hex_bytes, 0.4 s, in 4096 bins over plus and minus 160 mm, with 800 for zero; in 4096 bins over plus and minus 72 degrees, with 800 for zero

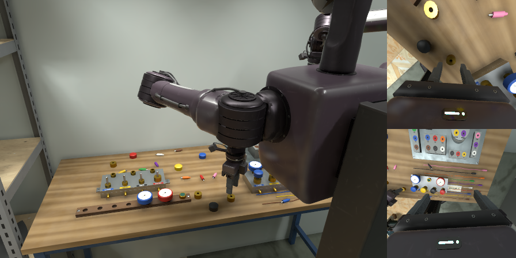R 475 329 1028, 0 100 0, 93 0 38, 110. L 150 612 804, -1 100 0, 53 0 85, 44. Base. Camera 673, 0 42 91, 100 -1 0

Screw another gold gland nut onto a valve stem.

7FF7FE7FF8008008000008047FC85F80080080099A800800800
